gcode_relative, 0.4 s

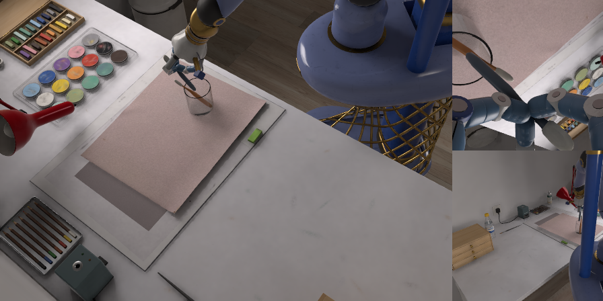R 569 73 182, 48 -16 -86, 81 -29 50, 2, tips 0 -6 131, 9 3 133, -11 4 133. Camera 463 1042 1223, 0 -55 -83, -99 12 -8

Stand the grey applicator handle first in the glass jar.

G91 G1 X-10.7 Y3.3 Z-53.5 A0.0 B0.0 C0.0 S0.0
